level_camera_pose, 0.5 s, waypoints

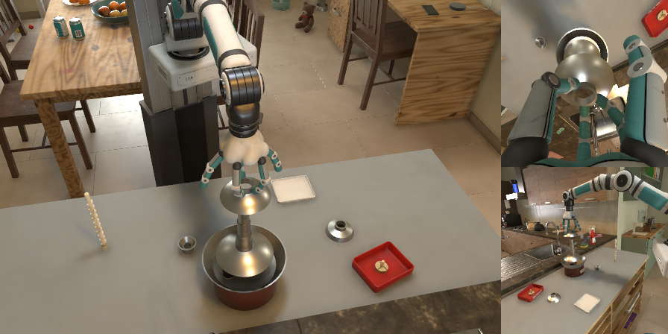R -15 716 737, 2 100 -4, 30 -4 -95, 35, tips 0 -26 146, 90 -29 145, 15 21 146, -15 21 146, -90 -29 145. Base. Camera 1096, 0 67 74, 100 0 0
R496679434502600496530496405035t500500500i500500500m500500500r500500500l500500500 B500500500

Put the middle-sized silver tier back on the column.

R495703432501600496530496405021t500515493m492489494r508488494
